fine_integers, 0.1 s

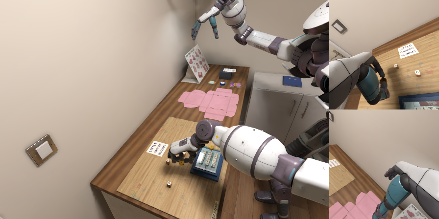R 620 -311 1375, 0 0 -100, 100 0 0, 119, tips 21 -14 152, 30 130 154, 6 130 155. L 718 362 959, 1 1 -100, -100 -5 -1, 8, tips 24 -36 134, 27 -74 136, 9 -56 79. Base. Camera 642 915 1644, 19 -81 -56, -98 -18 -8
61981,-31101,137491,22206,22220,43,11900,2128,-1356,15191,2995,12956,15361,573,13025,15452,71841,36204,95885,-22678,21528,-7,784,2368,-3629,13383,2667,-7357,13629,850,-5551,7908,0,0,0

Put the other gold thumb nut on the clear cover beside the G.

61967,-31087,137521,22196,22206,33,11900,2124,-1353,15192,2996,12954,15362,572,13023,15453,65271,34718,95585,-20725,23641,37,0,2428,-4334,13137,2776,-6701,13349,853,-5478,7967,-11,9,1
